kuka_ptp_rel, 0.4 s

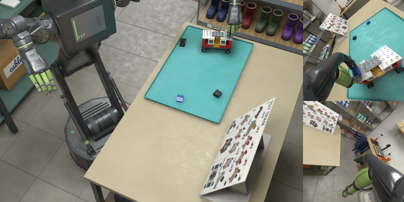R joints 6 114 31 117 -73 79 -142, 368 -324 1263, 0 0 -100, 100 0 0, 96, tips 15 -12 123, 21 106 124, 4 106 125, -13 107 122, -28 104 102. L joints 65 83 -81 35 141 -80 -99, 343 686 945, 4 1 -100, -75 66 -3, 25, tips 15 -28 124, 23 -68 125, 6 -68 125, -11 -43 56, -22 -42 51. Torso joints 457. Base. Camera 1391 -532 2323, -52 34 -78, 58 81 -3

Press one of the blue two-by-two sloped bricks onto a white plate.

R: PTP_REL {A1 -0.03, A2 0.07, A3 0.03, A4 0.01, A5 0.03, A6 -0.03, A7 0.04}
L: PTP_REL {A1 -0.77, A2 -0.72, A3 -0.02, A4 -1.43, A5 0.81, A6 -0.24, A7 -0.86}
L: GRIP(10.9)
